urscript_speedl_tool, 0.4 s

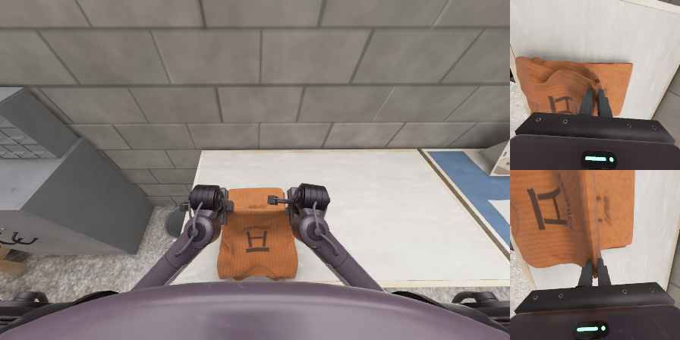R 125 579 259, -8 96 26, -1 -26 97, 8. L -106 580 257, 7 96 26, 0 -26 97, 9. Base. Head 0 52. Camera 770, 0 79 61, 100 0 0

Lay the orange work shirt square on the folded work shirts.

speedl(in_tool([0.001, 0.038, 0.026, 0.14, -0.01, 0.01]), a=5) # right
rq_move(244) # right
speedl(in_tool([0.001, 0.039, 0.027, 0.11, 0.01, -0.02]), a=5) # left
rq_move(243) # left
set_base([0.000, 0.000, 0.000])
set_head([0.00, 0.00])
